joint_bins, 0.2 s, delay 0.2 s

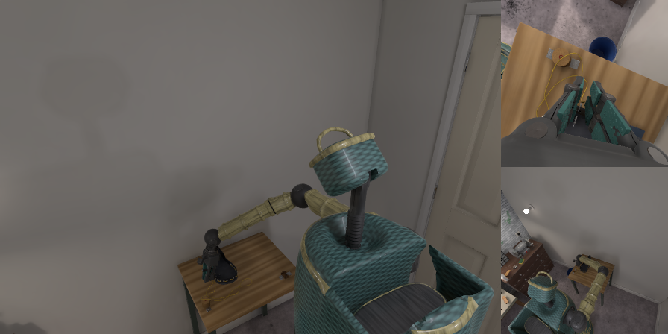R joints 84 0 67 75 97 54 153, 722 284 105, -4 24 -97, 99 16 0, 15. Torso joints 796. Camera -470 522 1313, 82 -35 -45, -42 -91 -5

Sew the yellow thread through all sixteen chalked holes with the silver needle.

130 128 129 130 129 129 129 27 128
